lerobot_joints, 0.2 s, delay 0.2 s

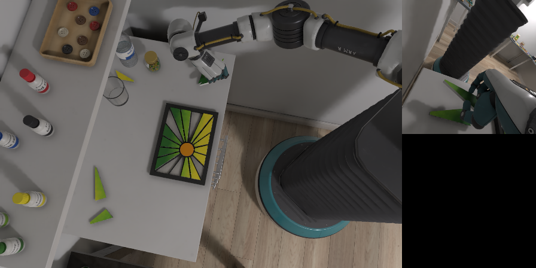R joints 2 65 54 93 -108 -141, 189 -613 38, 0 4 -100, -32 95 4, 9, tips 18 29 107, 18 63 108, 7 44 63, -10 41 57, -22 41 51. Torso joints 438. Base. Camera 535 -294 1038, -16 -18 -97, -74 67 -1
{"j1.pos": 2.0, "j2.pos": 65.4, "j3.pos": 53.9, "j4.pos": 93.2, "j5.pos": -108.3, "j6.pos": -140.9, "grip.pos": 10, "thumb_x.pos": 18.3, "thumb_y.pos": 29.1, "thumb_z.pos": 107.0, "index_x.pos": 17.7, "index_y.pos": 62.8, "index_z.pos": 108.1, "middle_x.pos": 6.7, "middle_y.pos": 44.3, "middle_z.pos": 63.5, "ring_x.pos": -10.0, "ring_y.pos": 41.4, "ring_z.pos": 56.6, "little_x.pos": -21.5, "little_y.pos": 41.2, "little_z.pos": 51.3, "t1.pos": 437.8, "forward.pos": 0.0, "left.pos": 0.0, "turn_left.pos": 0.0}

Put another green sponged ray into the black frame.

{"j1.pos": 9.3, "j2.pos": 64.5, "j3.pos": 47.2, "j4.pos": 102.7, "j5.pos": -91.4, "j6.pos": -110.4, "grip.pos": 0, "thumb_x.pos": 17.9, "thumb_y.pos": 34.7, "thumb_z.pos": 104.2, "index_x.pos": 18.9, "index_y.pos": 56.6, "index_z.pos": 105.5, "middle_x.pos": 6.7, "middle_y.pos": 44.3, "middle_z.pos": 63.5, "ring_x.pos": -10.0, "ring_y.pos": 42.7, "ring_z.pos": 55.8, "little_x.pos": -20.9, "little_y.pos": 40.7, "little_z.pos": 51.7, "t1.pos": 437.7, "forward.pos": 0.0, "left.pos": 0.0, "turn_left.pos": 0.0}
